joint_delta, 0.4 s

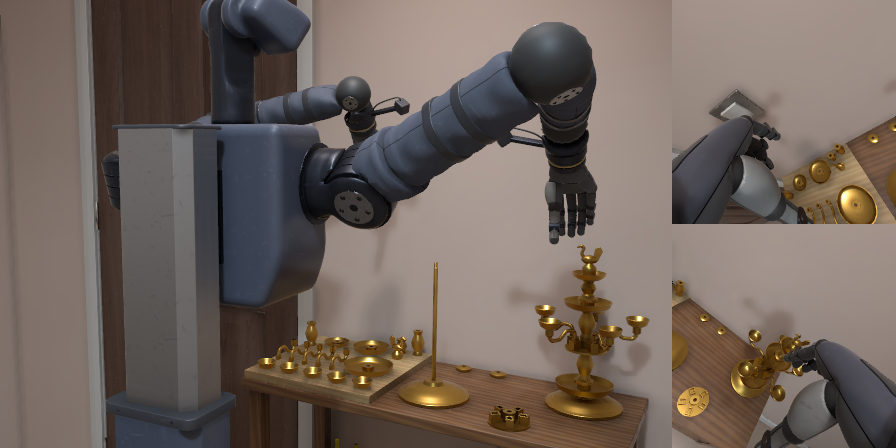R joints 35 125 -37 123 108 -42 13, 389 -458 371, 0 0 -100, 100 0 0, 96, tips 15 -12 123, 21 106 124, 4 106 125, -13 107 122, -28 104 102. L joints 105 11 -79 93 -111 97 -101, 531 -48 434, 0 0 -100, -100 0 0, 72, tips 15 12 123, 15 -105 124, 6 -44 75, -10 -40 70, -21 -39 63. Torso joints 726. Base. Camera -876 -654 529, 89 45 -12, 45 -89 0

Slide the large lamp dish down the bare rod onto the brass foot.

R500500501500500500501500 L469522488541478465509494t500495501i500504501m500500500r500500497l500500497 B500500500
